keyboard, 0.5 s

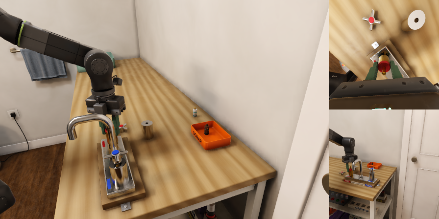R -196 358 591, 0 100 0, 97 0 -23, 34. Camera 1262, -2 44 90, 100 5 0

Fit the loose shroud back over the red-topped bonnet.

> z13
